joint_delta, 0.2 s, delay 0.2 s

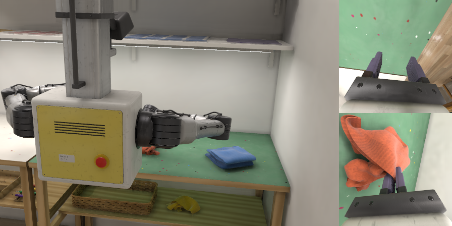R joints 75 33 -85 111 35 -73 -20, 576 -68 877, 68 17 -71, 69 17 70, 6. L joints 86 43 -80 114 90 -97 -17, 470 173 940, 0 0 -100, -100 -3 0, 60. Torso joints 306. Base. Camera -984 -388 1456, 95 13 -29, 14 -99 3

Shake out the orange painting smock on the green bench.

R533509517549545420542501 L499500499500499501500500 T501 B500500500
